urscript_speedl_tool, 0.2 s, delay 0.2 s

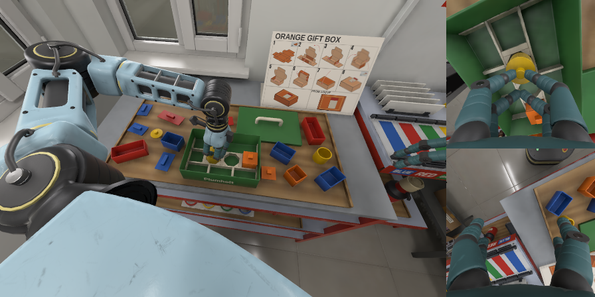R 481 343 169, 0 100 0, -84 0 54, 112, tips 19 -66 131, 19 66 131, -19 66 131, -19 -66 131. L -18 473 307, -1 100 -1, 48 1 88, 9, tips 18 12 130, 19 -13 131, -19 -6 128, -19 5 128. Base. Head 33 56. Camera 551, 0 83 56, 100 0 0

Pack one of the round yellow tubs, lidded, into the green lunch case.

speedl(in_tool([0.000, 0.000, 0.000, 0.00, 0.00, 0.00]), a=5) # right
rq_move(0) # right
set_thumb([0.000, 0.000, 0.000]) # right
set_index([0.000, 0.000, 0.000]) # right
set_middle([0.000, 0.000, 0.000]) # right
set_ring([0.000, 0.000, 0.000]) # right
speedl(in_tool([-0.002, 0.000, -0.003, 0.00, 0.00, 0.00]), a=5) # left
rq_move(255) # left
set_thumb([0.000, 0.034, 0.014]) # left
set_index([0.000, -0.048, 0.026]) # left
set_middle([0.000, -0.027, 0.014]) # left
set_ring([0.000, 0.030, 0.018]) # left
set_base([0.000, 0.000, 0.00])
set_head([0.00, 0.00])
